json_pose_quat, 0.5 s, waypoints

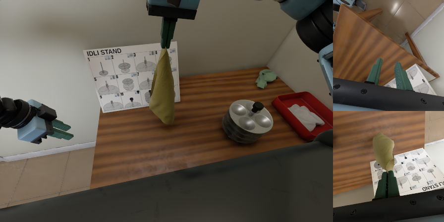R 528 -85 379, 9 15 -98, -1 99 15, 2. L 419 271 173, 12 -24 -96, 91 41 1, 29. Base. Camera 156 -14 562, 58 -12 -80, -20 -98 0
{"right": {"position": [0.528, -0.085, 0.379], "rotation": [0.047, -0.001, 0.996, 0.074], "gripper": 0.002}, "left": {"position": [0.419, 0.271, 0.173], "rotation": [0.113, 0.538, 0.833, -0.068], "gripper": 0.029}, "base": [0.000, 0.000, 0.000]}

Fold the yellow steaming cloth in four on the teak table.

{"right": {"position": [0.524, -0.088, 0.380], "rotation": [0.053, -0.096, 0.991, 0.082], "gripper": 0.000}, "left": {"position": [0.428, 0.242, 0.174], "rotation": [0.156, 0.547, 0.815, -0.107]}}
